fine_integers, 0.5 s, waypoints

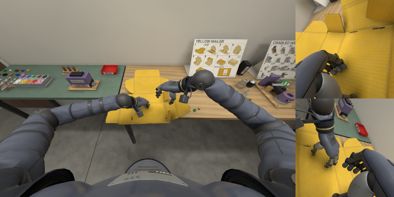R 452 -90 1028, 4 7 -100, 58 81 8, 61, tips 15 9 125, 21 84 126, 4 85 125, -13 85 121, -28 88 109. L 470 34 877, 0 0 -100, -70 71 0, 59, tips 15 -11 124, 20 -86 125, 4 -84 125, -13 -85 122, -27 -85 110. Base. Head 0 52. Camera 124 0 1453, 62 0 -79, 0 -100 0
45203,-8969,102822,9603,29740,1267,6063,1522,895,12464,2078,8435,12563,407,8479,12531,-1256,8494,12115,-2770,8759,10916,47018,3393,87697,-11917,29062,47,5874,1548,-1115,12421,2014,-8554,12502,378,-8423,12458,-1257,-8512,12172,-2708,-8482,11044,0,0,0,15,9085

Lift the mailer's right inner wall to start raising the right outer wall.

47595,-5883,96183,11421,29282,14,6186,1531,852,12464,2075,8545,12563,410,8506,12533,-1252,8506,12115,-2758,8757,10918,46745,3625,86606,-11865,29176,401,5868,1506,-1101,12452,2086,-8410,12564,413,-8387,12494,-1261,-8560,12172,-2768,-8718,10955,-2,-1,2,21,9081
